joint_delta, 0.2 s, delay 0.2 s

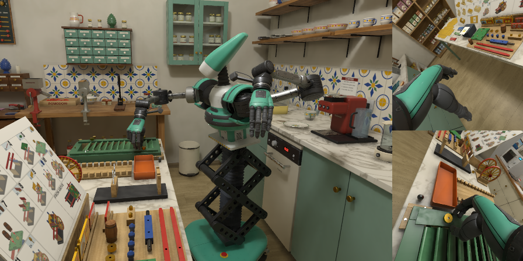R joints 90 39 -84 102 79 -55 8, 514 -10 927, -1 0 -100, 56 83 -1, 27, tips 15 26 124, 24 68 125, 6 68 125, -10 41 66, -21 39 59. L joints 77 143 -50 125 93 -75 47, 236 567 1130, 1 0 -100, -57 -82 -1, 96, tips 15 12 123, 21 -106 124, 4 -106 125, -13 -107 122, -28 -104 102. Torso joints 231. Base. Camera 779 1340 1366, -38 -89 -25, -92 39 2

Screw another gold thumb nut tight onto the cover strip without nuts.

R497503498539471496545499t500500501i501500500m500500500r500500499l500500500 L498498500499499500501500 B500500500
